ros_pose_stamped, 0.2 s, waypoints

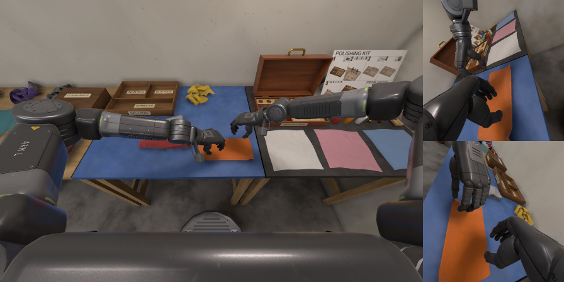R 480 -134 97, 2 3 -100, 52 86 4, 34, tips 15 22 124, 21 71 125, 4 71 125, -13 71 121, -27 74 109. L 394 -16 89, 5 -9 -99, -45 88 -10, 34, tips 15 -22 124, 21 -71 125, 4 -71 125, -13 -71 121, -28 -73 109. Base. Head 0 54. Camera 67 -1 624, 58 0 -82, 0 -100 0
right_pose: {position: {x: 0.4798, y: -0.1338, z: 0.0969}, orientation: {x: 0.268, y: 0.963, z: 0.019, w: 0.005}}
right_gripper: {position: 0.0336}
right_thumb: {thumb_x: 0.0152, thumb_y: 0.0223, thumb_z: 0.1244}
right_index: {index_x: 0.0210, index_y: 0.0706, index_z: 0.1251}
right_middle: {middle_x: 0.0040, middle_y: 0.0711, middle_z: 0.1253}
right_ring: {ring_x: -0.0128, ring_y: 0.0715, ring_z: 0.1213}
right_little: {little_x: -0.0275, little_y: 0.0738, little_z: 0.1087}
left_pose: {position: {x: 0.3937, y: -0.0155, z: 0.0894}, orientation: {x: -0.235, y: 0.971, z: -0.049, w: 0.016}}
left_gripper: {position: 0.0336}
left_thumb: {thumb_x: 0.0150, thumb_y: -0.0224, thumb_z: 0.1243}
left_index: {index_x: 0.0208, index_y: -0.0710, index_z: 0.1252}
left_middle: {middle_x: 0.0038, middle_y: -0.0711, middle_z: 0.1255}
left_ring: {ring_x: -0.0127, ring_y: -0.0713, ring_z: 0.1215}
left_little: {little_x: -0.0277, little_y: -0.0734, little_z: 0.1089}
base: {forward: 0.0000, left: 0.0000, turn_left: 0.000}
head: {pan: 0.000, tilt: 0.951}

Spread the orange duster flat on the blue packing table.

right_pose: {position: {x: 0.4880, y: -0.1230, z: 0.0944}, orientation: {x: 0.209, y: 0.978, z: 0.015, w: 0.006}}
right_gripper: {position: 0.0335}
right_thumb: {thumb_x: 0.0151, thumb_y: 0.0219, thumb_z: 0.1243}
right_middle: {middle_x: 0.0038, middle_y: 0.0713, middle_z: 0.1253}
right_ring: {ring_x: -0.0132, ring_y: 0.0709, ring_z: 0.1219}
right_little: {little_x: -0.0274, little_y: 0.0739, little_z: 0.1087}
left_pose: {position: {x: 0.3954, y: -0.0257, z: 0.0885}, orientation: {x: -0.183, y: 0.982, z: -0.041, w: 0.011}}
left_gripper: {position: 0.0342}
left_thumb: {thumb_x: 0.0148, thumb_y: -0.0223, thumb_z: 0.1242}
left_middle: {middle_x: 0.0037, middle_y: -0.0710, middle_z: 0.1256}
left_ring: {ring_x: -0.0125, ring_y: -0.0705, ring_z: 0.1215}
left_little: {little_x: -0.0277, little_y: -0.0735, little_z: 0.1088}
